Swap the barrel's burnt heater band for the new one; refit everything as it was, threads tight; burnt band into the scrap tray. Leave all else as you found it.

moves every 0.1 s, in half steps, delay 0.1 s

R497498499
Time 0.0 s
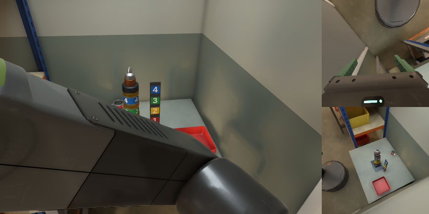C534 R517608275500600500407500536110e458482254

B502498504
B507493516
B514486531
B522479546
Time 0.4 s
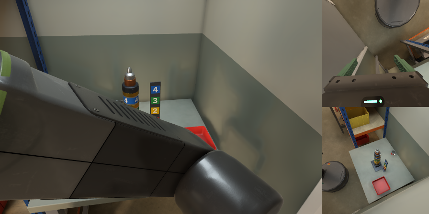C534 R517608279500600500406500533110e458482256

B528473558
B532470566
B534469571
B534469572
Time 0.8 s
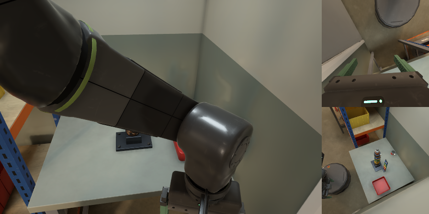C534 R519608305500600500401500516110e464482270

B533469570
B530472564
B525476554
B519482541
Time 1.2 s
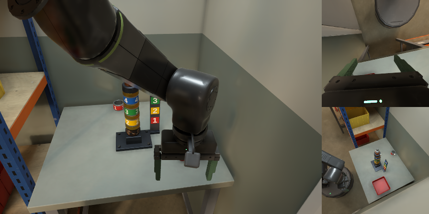C534 R515608334500600500400500496110e468482289

B512488526
B505495511
hold
hold
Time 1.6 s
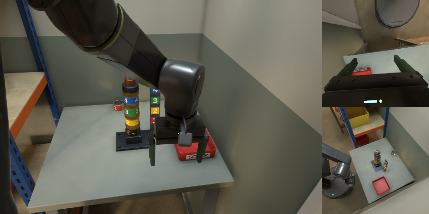C534 R512608343500600500401500489110e468481297

R493476516498522500462 B500500501
R486450537496544500500
R477428552494562500500
R473418556494572500500
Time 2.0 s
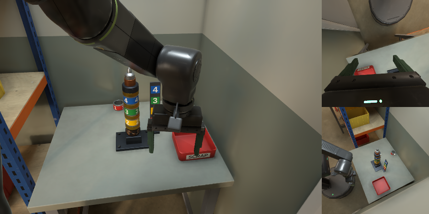C534 R510601348500600498401500510094e466481296

R474414560494578502500
R472414560494578504500
R472414560494578504500
R472414562496578504500
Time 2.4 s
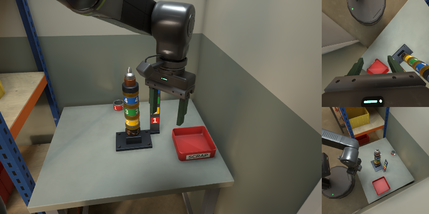C534 R504583361495600494422500562072e462480296

R472414562496578506500
R472414562498578506500
R470418566498582506500
R466424570500584504500
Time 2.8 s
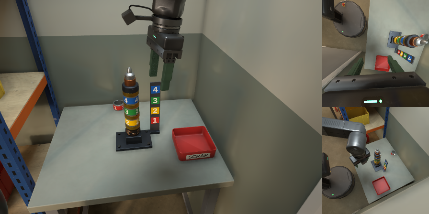C534 R498564375489599497469500595072e461481299

R459436577500590500500
R453452583500596494500
R447474585497600490500
R445490584495598488500
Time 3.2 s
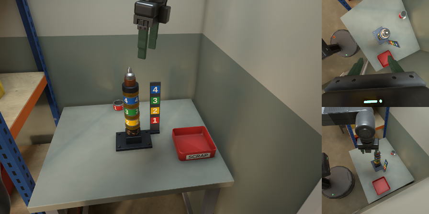C534 R489552393491600503536500593072e458484305

R450502571493582488500
R461506554493564490500
R478504527496536494500
hold
